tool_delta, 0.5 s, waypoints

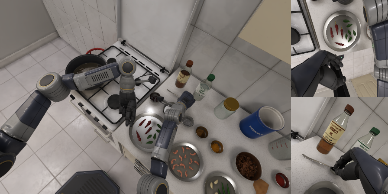R 280 787 441, 24 89 38, 59 -45 68, 0, tips 15 41 124, 24 50 125, 7 50 125, -10 41 61, -22 41 55. L -23 641 234, -11 26 -96, -16 -96 -24, 27, tips 15 -25 124, 24 -68 125, 6 -67 125, -10 -40 66, -21 -39 59. Camera 815, 7 87 49, 100 -8 0

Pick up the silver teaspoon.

R500494510t500504499i499498499m500498499r500500501l500500500 L500500500t500500500i500500500m500500500r500500500l500500500
